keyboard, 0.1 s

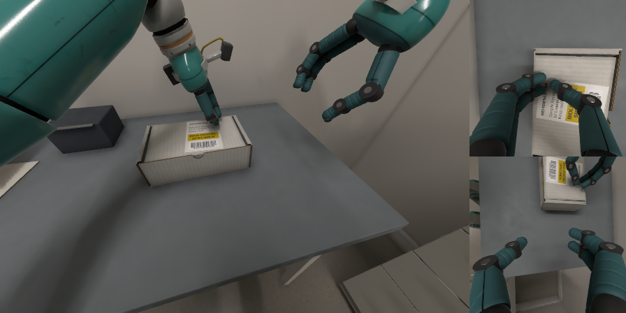R 139 99 264, -46 88 11, -25 -24 94, 66, tips 0 -42 145, 12 41 147, -12 41 147. L -50 177 340, 26 94 22, 24 16 -96, 6, tips 0 12 145, 12 -11 146, -12 -11 146. Base. Head -14 42. Camera 1025, 0 67 75, 100 0 0

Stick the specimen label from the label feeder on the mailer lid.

L> a1 r7 s1
